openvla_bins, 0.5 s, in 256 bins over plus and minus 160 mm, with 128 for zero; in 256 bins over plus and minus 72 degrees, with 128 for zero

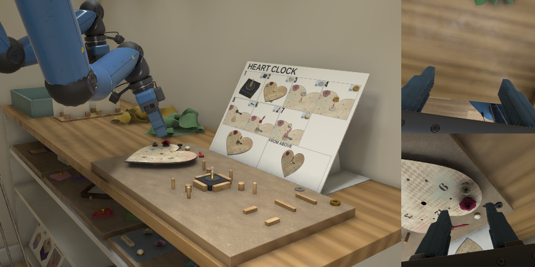R -111 -11 1222, 36 89 26, -8 -25 97, 52. L -319 -163 1408, 9 96 27, 54 18 -82, 94. Base. Camera 384, -1 -97 -25

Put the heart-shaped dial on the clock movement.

139 149 134 128 129 129 140 128 128 128 128 128 128 255 128 128 128
